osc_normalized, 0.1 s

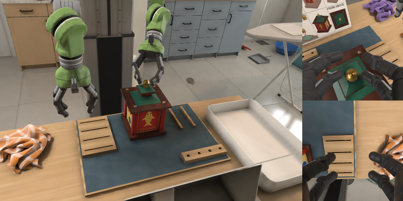R 540 -221 214, 0 0 -100, 0 -100 0, 54, tips 18 -35 147, 18 35 147, -18 35 147, -18 -35 147. L 468 25 241, 63 -35 -69, -49 -87 0, 30, tips 18 23 146, 18 -23 146, -18 -24 147, -18 24 147. Base. Camera 1150 -233 679, -75 31 -59, 33 94 8

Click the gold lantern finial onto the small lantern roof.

[0.000, 0.000, 0.000, 0.000, 0.000, 0.000, 0.15, 0.000, 0.000, 0.000, 0.000, 0.000, 0.000, 0.000, 0.000, 0.000, 0.000, 0.000, 0.000, 0.006, 0.024, 0.056, 0.012, 0.030, 0.000, 0.52, 0.000, 0.000, 0.000, 0.000, 0.000, 0.000, 0.000, 0.000, 0.000, 0.000, 0.000, 0.000, 0.000, 0.000, 0.000]
